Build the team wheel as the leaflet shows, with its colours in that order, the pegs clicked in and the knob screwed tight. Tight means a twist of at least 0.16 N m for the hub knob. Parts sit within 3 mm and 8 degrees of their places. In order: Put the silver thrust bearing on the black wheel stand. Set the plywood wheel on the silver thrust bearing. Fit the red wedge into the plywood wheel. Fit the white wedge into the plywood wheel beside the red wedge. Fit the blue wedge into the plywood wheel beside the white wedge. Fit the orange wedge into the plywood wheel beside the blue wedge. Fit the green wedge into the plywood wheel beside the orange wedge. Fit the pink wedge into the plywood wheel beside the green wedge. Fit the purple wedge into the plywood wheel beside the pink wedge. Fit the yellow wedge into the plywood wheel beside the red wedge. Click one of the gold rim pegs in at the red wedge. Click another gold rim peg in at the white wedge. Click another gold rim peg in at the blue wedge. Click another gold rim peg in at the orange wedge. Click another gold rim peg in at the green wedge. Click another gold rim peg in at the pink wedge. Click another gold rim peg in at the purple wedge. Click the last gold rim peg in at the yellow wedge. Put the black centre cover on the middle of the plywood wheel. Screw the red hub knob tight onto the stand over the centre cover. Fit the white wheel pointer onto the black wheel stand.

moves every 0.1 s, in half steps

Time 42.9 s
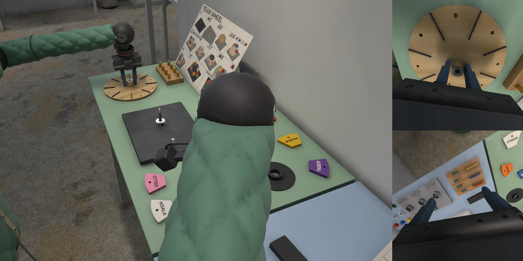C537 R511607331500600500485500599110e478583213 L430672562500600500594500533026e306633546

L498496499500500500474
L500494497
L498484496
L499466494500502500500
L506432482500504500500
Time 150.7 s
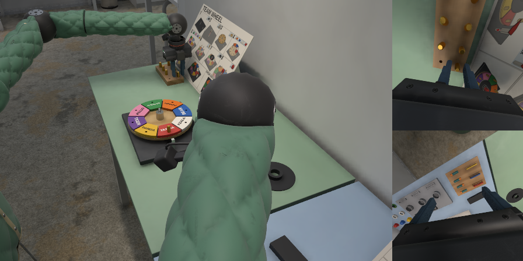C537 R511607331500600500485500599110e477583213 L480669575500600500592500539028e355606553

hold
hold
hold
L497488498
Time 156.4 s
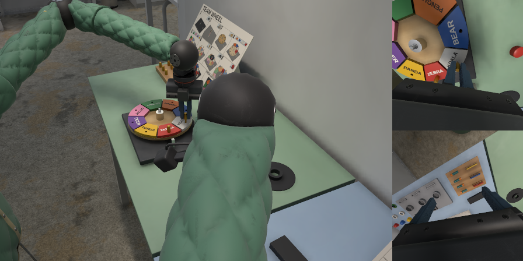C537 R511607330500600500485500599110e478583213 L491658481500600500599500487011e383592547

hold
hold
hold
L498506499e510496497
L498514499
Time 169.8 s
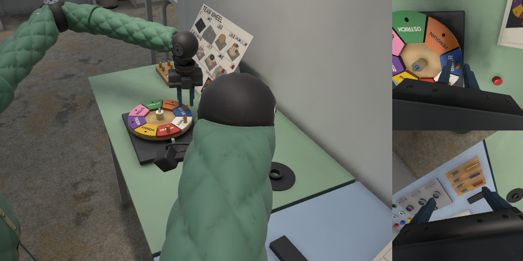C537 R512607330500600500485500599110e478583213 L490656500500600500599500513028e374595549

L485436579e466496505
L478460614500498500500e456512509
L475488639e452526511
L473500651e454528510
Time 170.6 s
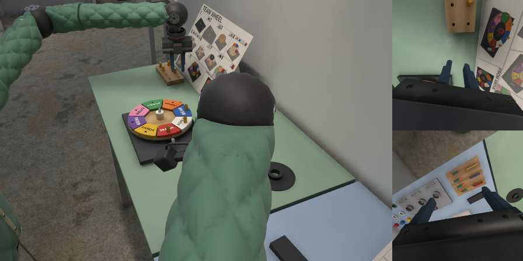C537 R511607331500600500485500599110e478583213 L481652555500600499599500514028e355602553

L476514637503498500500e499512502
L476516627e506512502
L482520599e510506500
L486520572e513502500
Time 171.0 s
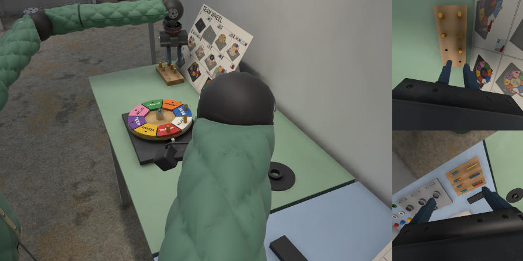C537 R511607331500600500485500599110e477583213 L476656580500600499599500515028e352605553

L493516542
L495510519
L499504504
hold
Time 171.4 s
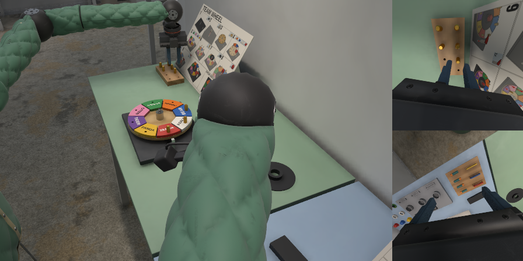C537 R511607330500600500485500599110e477583213 L476659584500600500599500515028e353605553

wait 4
L498496496
hold
hold
L500494497
hold
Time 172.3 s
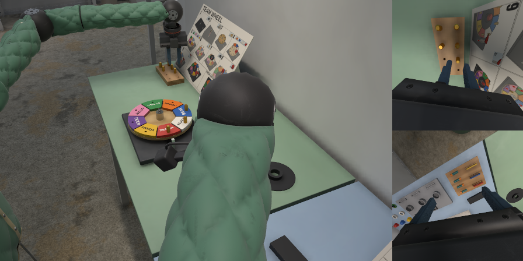C537 R511607331500600500485500599110e477583213 L476659584500600500599500515028e353605553

L500496497
L500504497
L500512497
L497522498
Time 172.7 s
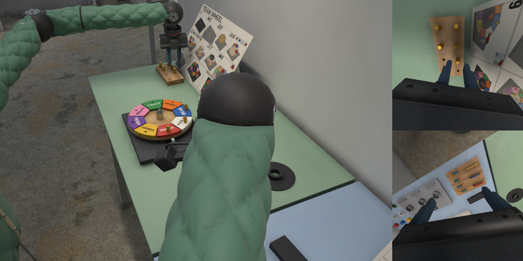C537 R511607331500600500485500599110e477583213 L476661584500600500599500515028e353606553

L497530498
L498532499
L500528497
L500518497
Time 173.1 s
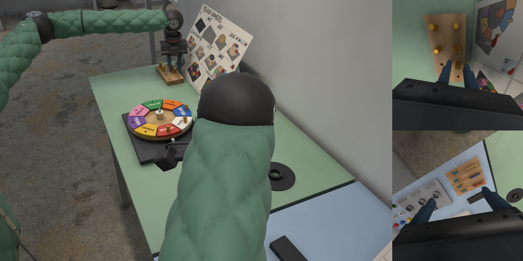C537 R511607331500600500485500599110e477583213 L476668584500600500599500515028e353607553

hold
L497498498
hold
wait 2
L500496497500500500472
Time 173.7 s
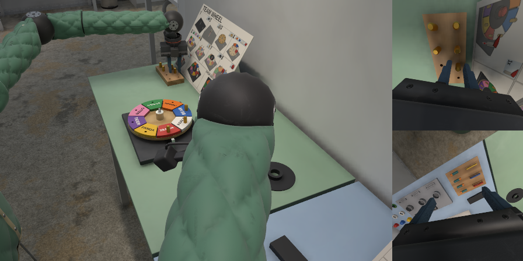C537 R511607331500600500485500599110e477583213 L476669584500600500599500515028e353608553

hold
hold
hold
hold
hold
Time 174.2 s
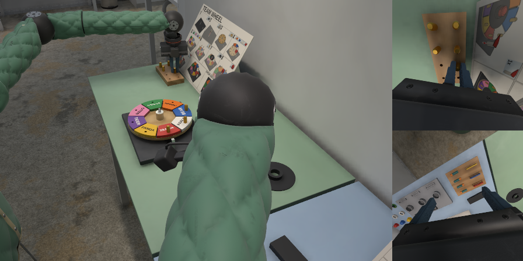C537 R511607331500600500485500599110e477583213 L476669584500600500599500515011e353608553

L498490499
L498480499
L499456492e510482497
L497426480500498500500
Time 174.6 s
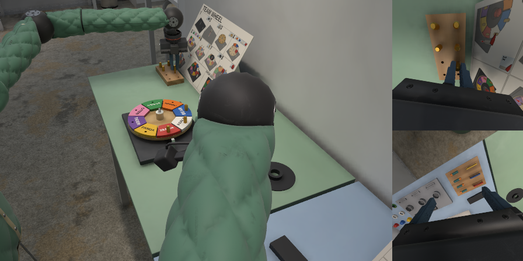C537 R511607331500600500485500599110e477583213 L476664583500600500599500515011e353607553

L500418450500494500500
L501436410500492500500
L501462380500490500500
L501476370500486500500e504488498
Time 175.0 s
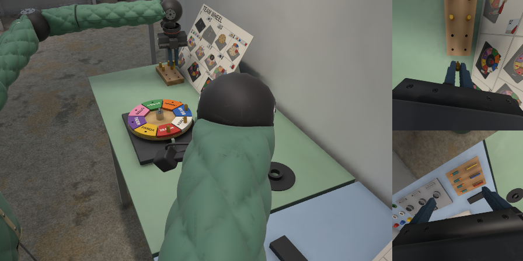C537 R511607330500600500485500599110e477583213 L477652564501600501598499521011e350605553

L502484366499486502500e514484498
L503486364497486500500e517484498
L500492367497486500500e524488498
L500494364497486500500e530486497
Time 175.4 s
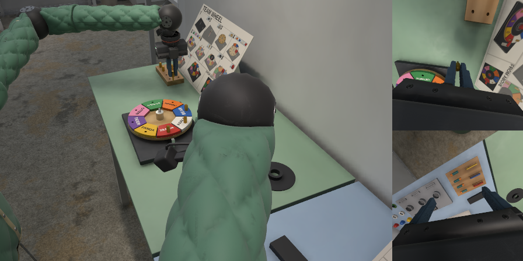C537 R511607330500600500485500599110e478583213 L477650538500600500595500531011e351603553

L501496370499488502500e535480497
L501502380500490500500e538482496
L501508400500492500500e535484497
L499514429497494500500
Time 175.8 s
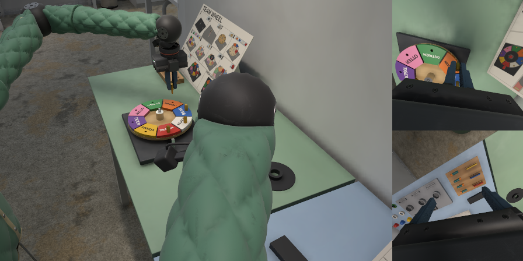C537 R511607330500600500485500599110e478583213 L478652515500600501593500538011e356600552

L500514457
L500510480
L499504492
hold
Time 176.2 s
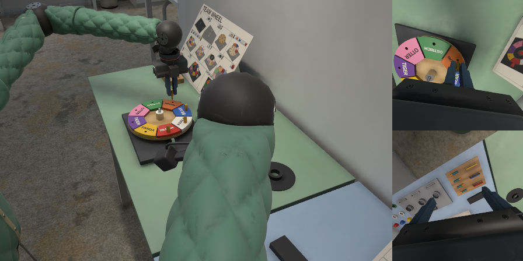C537 R511607331500600500485500599110e478583213 L478654512500600500592500538011e358600552

hold
hold
L500502497
L500508497
L500510497
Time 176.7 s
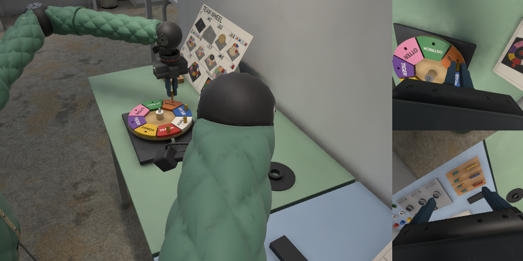C537 R511607330500600500485500599110e478583213 L478655512500600500592500538011e358600552

L500508497
L500508497
L498508499
L497506498
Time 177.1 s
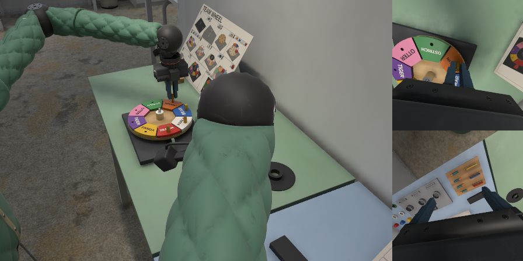C537 R511607331500600500485500599110e478583213 L478658512500600500592500538011e358601552

L497504498
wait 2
L500498497
hold
L500500497
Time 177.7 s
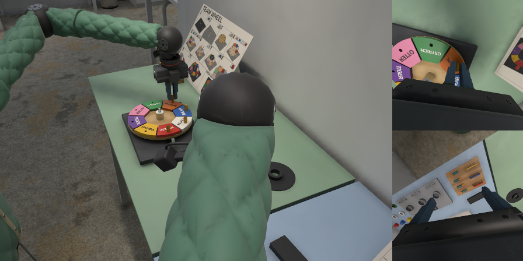C537 R511607331500600500485500599110e478583213 L478659512500600500592500538011e358601552

L498506499
L498512499
L498514499
L500512497
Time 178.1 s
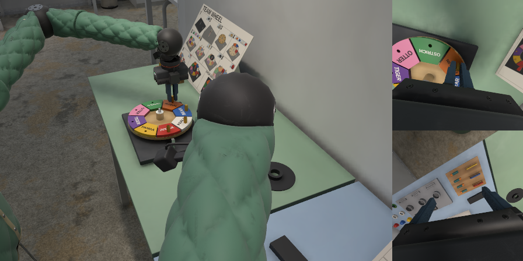C537 R511607330500600500485500599110e478583213 L478660512500600500592500538011e358602552

L498512499
L498512499
hold
hold
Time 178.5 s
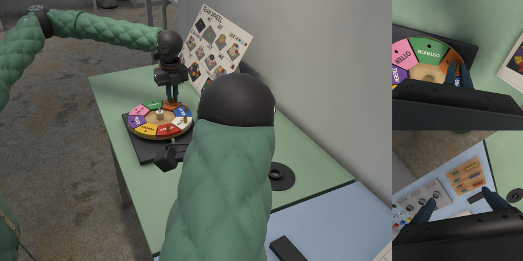C537 R511607330500600500485500599110e478583213 L478662511500600499592500538011e358602552

L498500499
L500494497
hold
hold
L497496498501500498500
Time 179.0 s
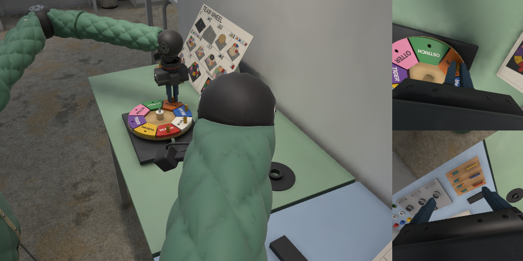C537 R511607331500600500485500599110e478583213 L478661511500600500592500538011e358602552

hold
hold
hold
L500496497500500500517
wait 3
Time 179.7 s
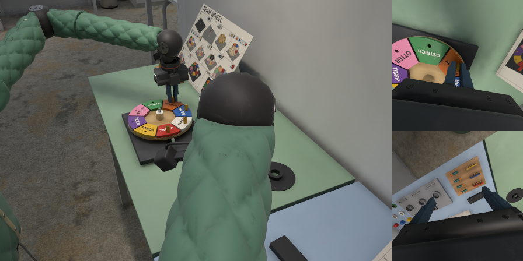C537 R511607331500600500485500599110e478583213 L478661511500600500592500538011e358602552

hold
hold
hold
hold
hold
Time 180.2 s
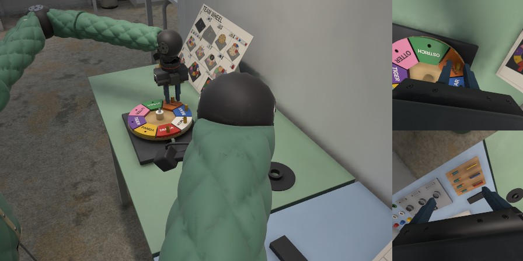C537 R511607331500600500485500599110e478583213 L478661511500600500592500538028e358602552

L498486499
L498472503e510486497
L494448521e500482497
L490432546
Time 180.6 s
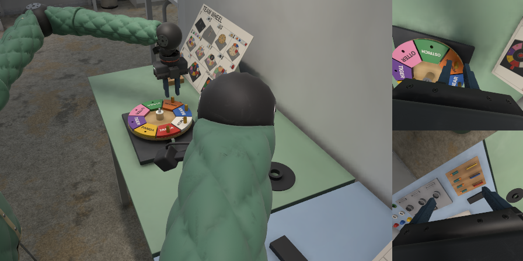C537 R511607331500600500485500599110e478583213 L478654515501600500592499538028e357600552

L481448584
L476474615
L471494631500498500500
L473502635e470520503
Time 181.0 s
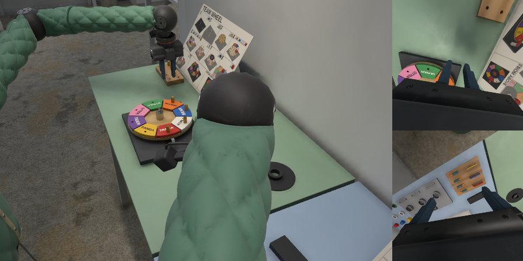C537 R511607331500600500485500599110e478583213 L473650538501600499592500539028e348605553

L474506633502498501500e482512501
L473506635e484512501
L471510631e490508500
L472514632
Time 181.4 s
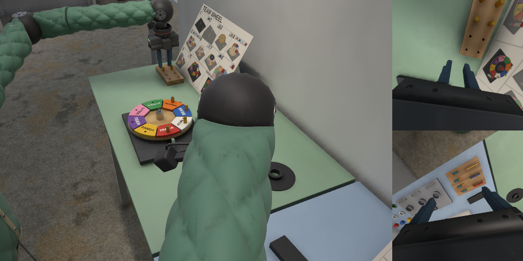C537 R511607330500600500485500599110e478583213 L467652566500600499592500539028e342608553

L476514620
L479518604503498500500
L483518578
L487520553
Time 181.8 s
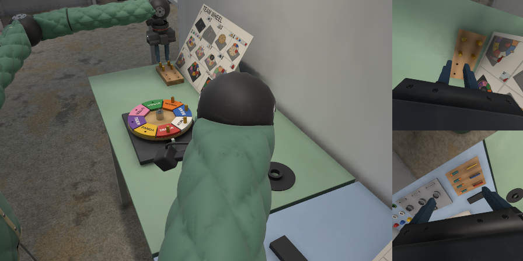C537 R511607331500600500485500599110e477583213 L463657586500600499592500540028e341610553

L495514526
L498508509
hold
L498496499500500500500
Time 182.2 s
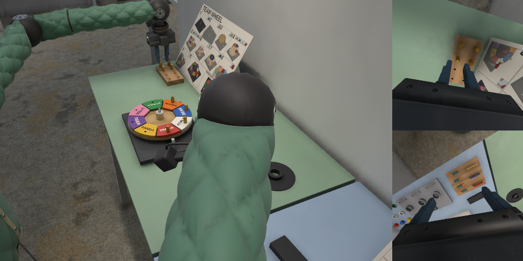C537 R511607331500600500485500599110e477583213 L463659589500600500592500540028e341611553

L497496498
hold
L500498497
L500502497
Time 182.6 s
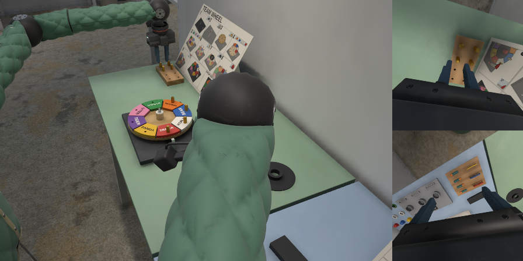C537 R511607331500600500485500599110e478583213 L463659589500600500592500540028e341611553

L500510497
L498522499
L498532499
L497534498
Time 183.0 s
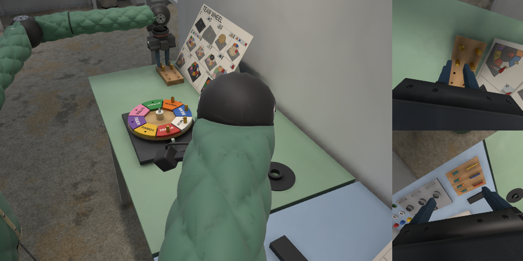C537 R511607331500600500485500599110e477583213 L463665589500600500592500540028e341612553

L498528496e510496500
L498516496
L500504497
L498500499
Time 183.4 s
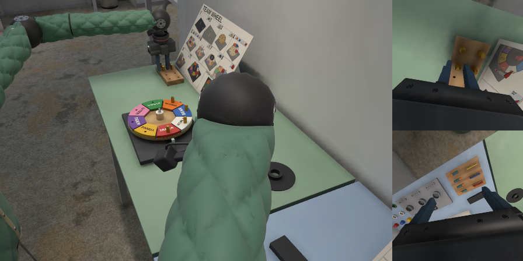C537 R511607330500600500485500599110e477583213 L463669589500600500592500540028e341612553

hold
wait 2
L498496496500500500472
hold
hold
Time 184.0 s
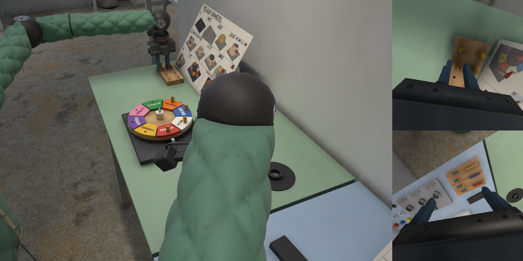C537 R511607331500600500485500599110e477583213 L463669589500600500592500540027e341612553

hold
hold
hold
L498488499
L498478499
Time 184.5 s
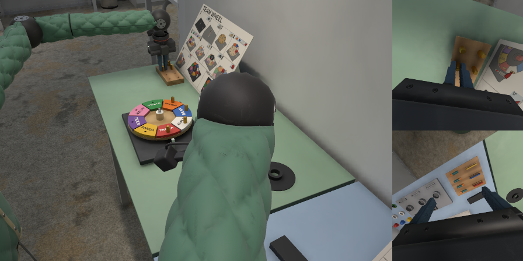C537 R511607331500600500485500599110e477583213 L463669589500600500592500540011e341612553

L497456490
L498426476500498500500
L496418442500496500500
L495438401500492500500
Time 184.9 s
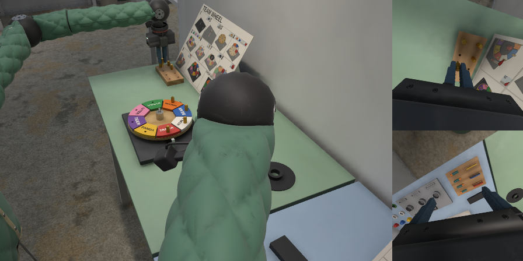C537 R511607331500600500485500599110e477583213 L463657584500600500591500541011e340611553

L492460371500490500500e488498499
L494478362500488500500e496496499
L494484360499488502500e503494500
L491490360497488500500e503494500
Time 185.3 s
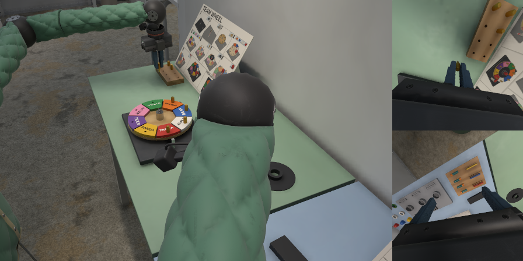C537 R511607330500600500485500599110e478583213 L462651557500600501587499549011e336611553

L492490358497488500500
L493492357498488499500
L493498364499490502500
L493502374499490502500
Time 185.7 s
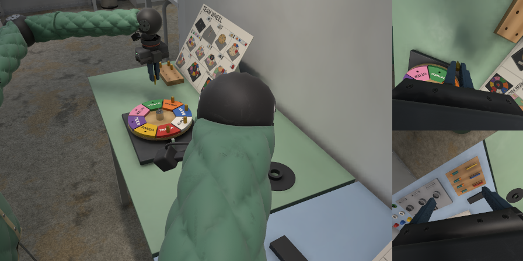C537 R511607330500600500485500599110e478583213 L461650528500600501583499556011e337610553

L495508398497492500500
L495514424
L496514452
L497510478e516488499
